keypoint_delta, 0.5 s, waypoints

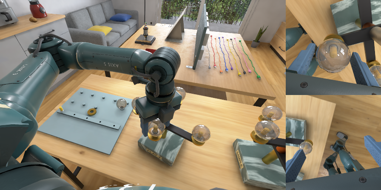R 530 207 -24, 0 100 -1, 18 -1 -98, 110. L 40 354 248, 0 100 -1, 88 1 47, 66. Base. Head 28 42. Camera 578, 0 67 74, 100 0 0

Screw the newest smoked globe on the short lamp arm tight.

R500500500 L500500500496500472504500528 B500500500
